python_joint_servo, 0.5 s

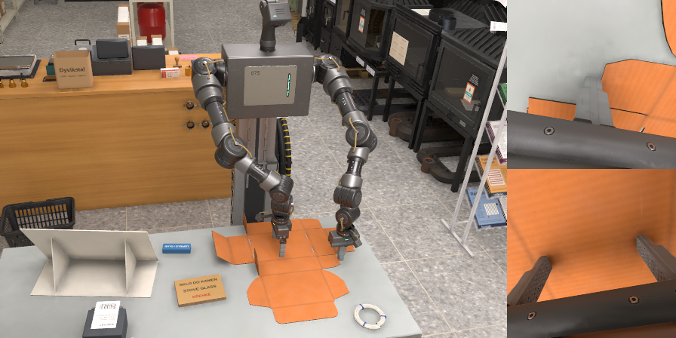R joints 62 -5 -108 56 -62 -15 61, 475 -8 835, 0 0 -100, -100 -1 0, 108. L joints 70 10 -128 48 -46 10 -40, 579 222 832, 0 0 -100, 1 -100 0, 0. Torso joints 930. Base. Camera 2012 -449 2162, -84 18 -52, 18 98 4
right.servo_j([1.082, -0.090, -1.889, 0.974, -1.077, -0.254, 1.068])
right.gripper.move(0.108)
left.servo_j([1.225, 0.173, -2.231, 0.842, -0.801, 0.166, -0.704])
left.gripper.move(0.000)
torso.move(0.930)
base.move(0.000, 0.000, 0.000)

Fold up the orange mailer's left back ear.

right.servo_j([1.070, -0.097, -1.898, 0.943, -1.061, -0.244, 1.048])
left.servo_j([1.250, 0.191, -2.154, 0.893, -0.873, 0.119, -0.717])
torso.move(0.927)
